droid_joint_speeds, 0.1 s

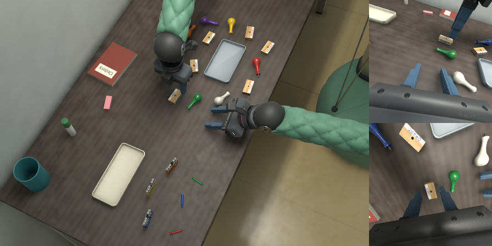R joints -7 122 -18 105 118 -60 15, 590 -719 833, 0 0 -100, 19 98 0, 43. L joints 85 -12 -95 77 -93 28 -2, 641 -581 800, 0 -84 -55, -100 0 0, 45. Torso joints 462. Camera 1245 -334 2022, -40 -23 -88, -37 93 -8

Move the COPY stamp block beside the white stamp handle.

[-0.12, -0.08, 0.02, 0.01, -0.11, 0.11, 0.06, 0.61, 0.00, 0.00, 0.00, 0.00, 0.00, 0.00, 0.00, 0.59, 0.000]
